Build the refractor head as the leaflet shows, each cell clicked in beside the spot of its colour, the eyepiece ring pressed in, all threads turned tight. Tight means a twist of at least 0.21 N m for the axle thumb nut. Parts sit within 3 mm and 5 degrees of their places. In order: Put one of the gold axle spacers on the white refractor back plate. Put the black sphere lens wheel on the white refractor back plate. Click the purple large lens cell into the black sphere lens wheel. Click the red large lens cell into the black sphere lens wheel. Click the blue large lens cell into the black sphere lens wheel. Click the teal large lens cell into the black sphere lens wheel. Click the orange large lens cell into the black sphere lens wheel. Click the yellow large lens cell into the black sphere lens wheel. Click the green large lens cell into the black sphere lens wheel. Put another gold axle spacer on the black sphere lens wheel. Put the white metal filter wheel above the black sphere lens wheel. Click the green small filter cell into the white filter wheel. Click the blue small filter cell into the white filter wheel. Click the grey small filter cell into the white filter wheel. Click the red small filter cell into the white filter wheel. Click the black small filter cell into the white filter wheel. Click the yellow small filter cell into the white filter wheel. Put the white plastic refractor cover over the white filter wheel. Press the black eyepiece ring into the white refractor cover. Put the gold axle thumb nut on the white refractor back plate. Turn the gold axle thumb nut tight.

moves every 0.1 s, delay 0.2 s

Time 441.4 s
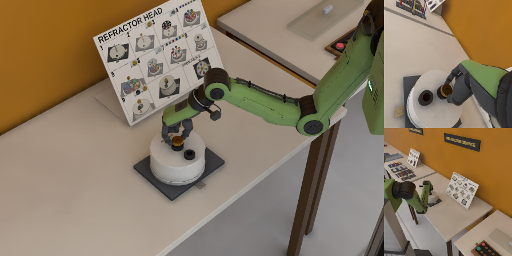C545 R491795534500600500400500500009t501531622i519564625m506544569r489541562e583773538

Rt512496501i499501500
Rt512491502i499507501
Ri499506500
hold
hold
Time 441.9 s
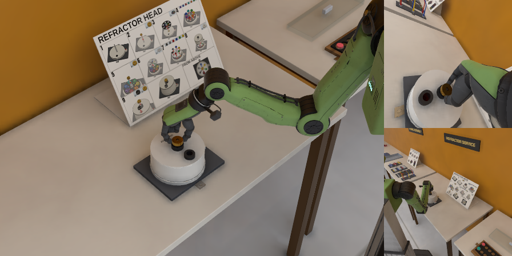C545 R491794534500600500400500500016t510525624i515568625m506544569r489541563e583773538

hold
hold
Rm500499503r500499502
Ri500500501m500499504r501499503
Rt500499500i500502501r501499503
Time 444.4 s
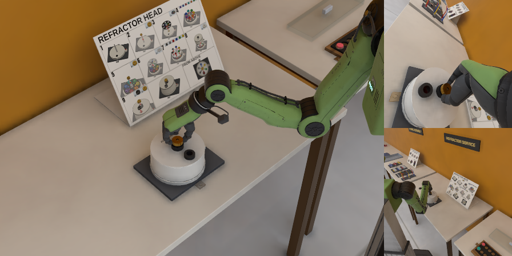C545 R491795534496598517403500475014t515526624i515566625m506544572r490540564e583773536

R500499499498503500500i506467485m500500497r500500497
R500499499498503499500m500500497r500500497
R500499499498502499500t504532487i506468486m500500497r500500497
R500499499498503500500t504531489i505469487m500500497
R500499499498503500500t504529489i505471488m500500497r500501498
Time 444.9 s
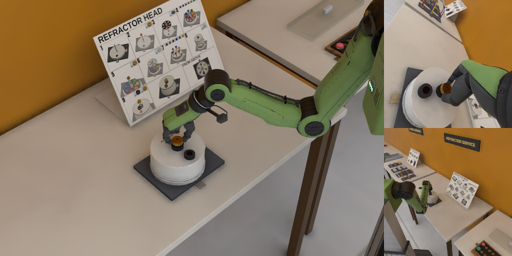C545 R491795534497599514402500479013t514527624i516566625m507544567r490540559e583773536

R500499499498503500500t504526491i505475490m500500497
R500499499498503500500t504527491i504473490m500501498
R500499499498503500500r499501499
R500499498498503499500t505528490i504473489
R500499499498502499500t505524492i504477491r500501499
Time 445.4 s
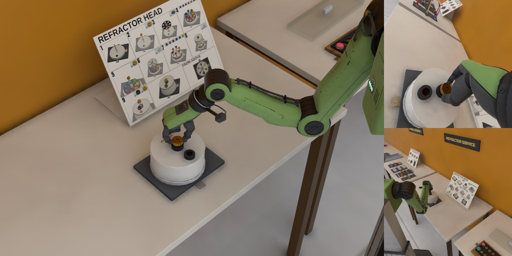C545 R491795534498599511401499484013t514527624i516566625m507544563r490541557e583773537

R500499499498503500500t506526491i504475490r500501499
R500499498498503500500t504528490i501472489
R500499498498503500500t505526491i503475490
R500499498498502500500t506529489i501472488
R500499497498502500500t506533487i501468485
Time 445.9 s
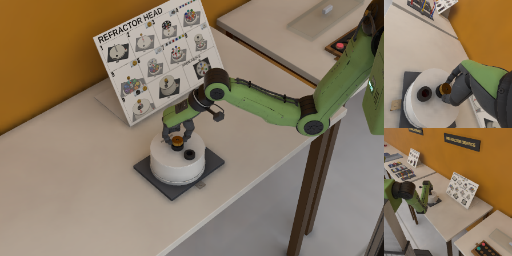C545 R491794535499600507400500491014t514526624i521565626m507545563r490543556e583773537

R500499498498503500500t507533487i504469486
R500499499498503500500t509531488i506471488
R500499499498503500500t509530489i505472489
R500499499498503500500t509528490i505473490
R500499500498503500500i505474490
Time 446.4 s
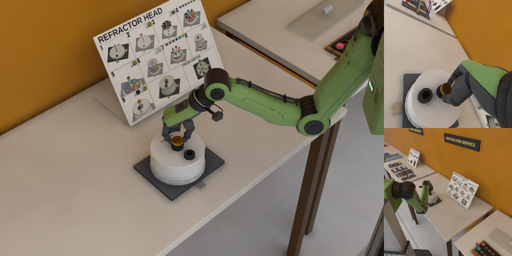C545 R491795534499600504400499495013t512527624i515565625m507545563r490543555e583773538

R500499500498503500500t510527491i504475491
R500499499498503500500t510525492i502476491
Rt509526491
Rt510525492
Ri503477492
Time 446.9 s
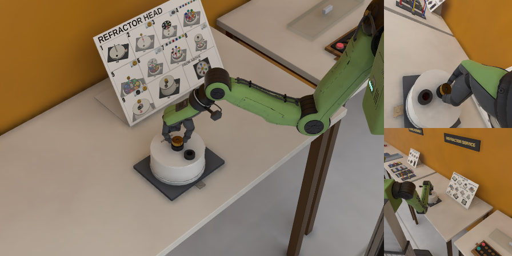C545 R491794534499600501400499500013t512527624i515565625m507545563r490543555e583773538

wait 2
R500499499499502500500
R500499499498503500500
R500499499498503500500t511524492i503478492
R500499499498503500500t512524492
R500499499498503500500i503479492
R500499499498504500500
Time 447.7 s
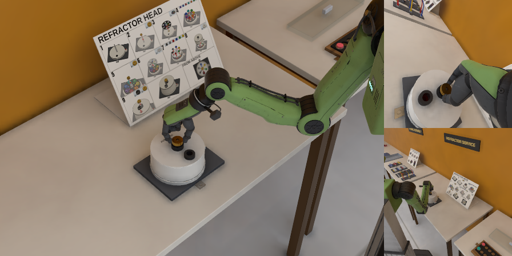C545 R491794534499600499400499503014t512526624i516565625m507545563r490543555e583773538

R500499499498504500500
R500499499498504500500t514526491i504478492
R500499499498504500500t514527491i504476492
R500499499498504500500i504476491
R500499499498504500500t515528490
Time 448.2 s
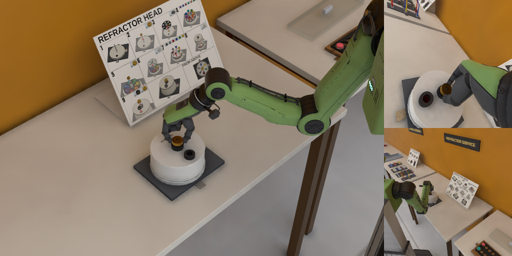C545 R491795534499600495400500508014t511527624i515565625m507545563r490543555e583773538

R500499499498503500500t515527490
hold
Rt516526491i503477492
hold
hold
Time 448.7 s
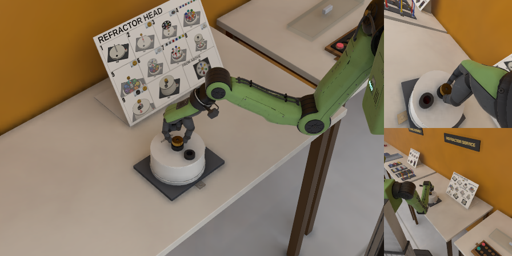C545 R491794534499600492401500513013t510527624i515565625m507545563r490543555e584773539

R500500498500500500500 B500500500
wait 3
Rt513521494i503482494
Rt506508498i501493498
Rt500499500i500501500
Rt501498500i500502500
Rt502497500i500503500
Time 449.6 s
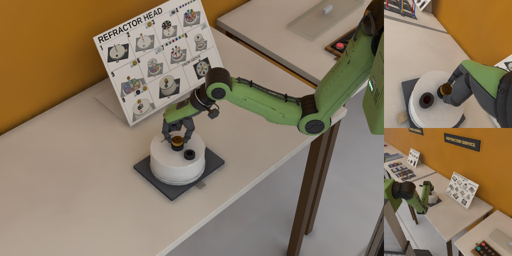C545 R491794534499600492401500512014t510527624i515566625m507545563r490543555e584774538

Rt501497500i500503500
Rt503495500i500505500m500499505r500498504
Rt503497501m500498507r500497506
R500500501t503498501m500498507r500497507
Rt502500500m500500506r500499506
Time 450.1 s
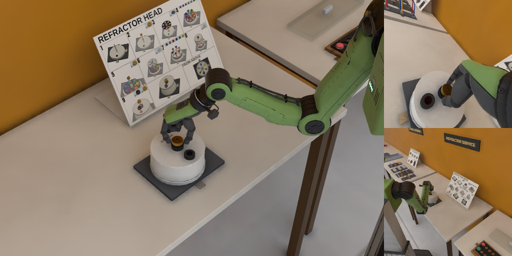C545 R491794534499600492401500513021t511521624i515571625m507545564r490542556e584773538

hold
Rt501501500m500501503r500501503
hold
hold
R500499499502497500500t500498500i500502500
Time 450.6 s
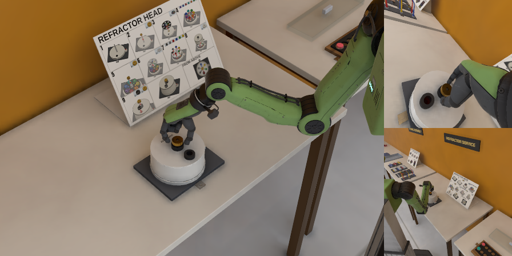C545 R491794534499600492401500513023t514520624i515574625m507544574r490540565e584773539

R499499499504494500500
R499499498505492500500i500501500
R500500498505492500500t501499500
R500500499503495500500
R500500500501498500500
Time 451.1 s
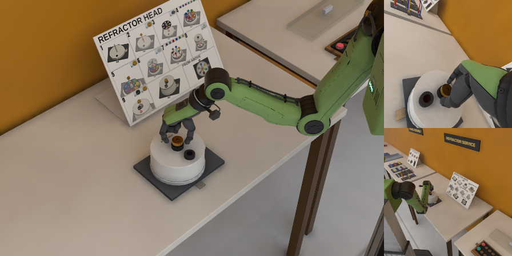C545 R491794534500600498400500504026t514519624i515575625m507544574r490540566e583773538

hold
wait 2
Rt500504500i500495500
Rt500505500
Rt500505500i500494500
Rt500504500i500494500
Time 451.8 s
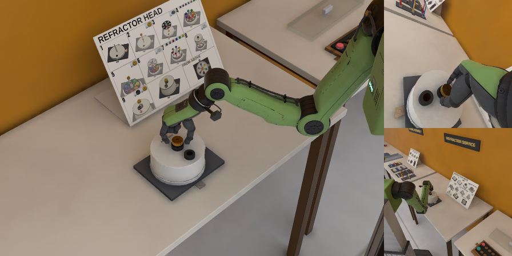C545 R491794534500600500400500501025t515519624i515574626m507544574r490540566e583773538

Rt500504500i500494500
Rt500499500i500494500
Rt500502499i501496499
Rt501509498i502491497m500500498r500500498
Rt501517496i502485495m500500497r500500497
Rt501519496i502484495m500500497
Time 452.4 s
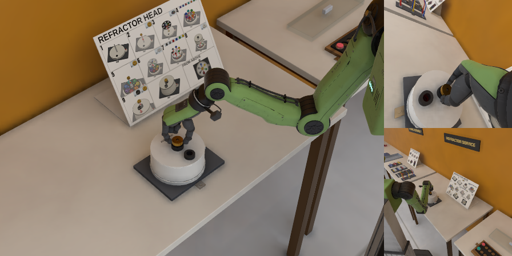C545 R491794534499600500400499501017t515523624i515566626m507544574r490540566e583773538

Rt501518496m500500497r500500497
Ri503484495m500500497r500500497
Rm500500497
Rm500500497r500501497
hold
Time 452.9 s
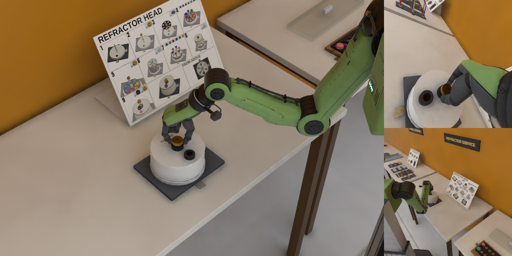C545 R491794534500600500400500501015t515525624i515565625m507544569r490540561e583773538

Rm500500497r500501497
hold
Rm500500497r500501498
hold
hold
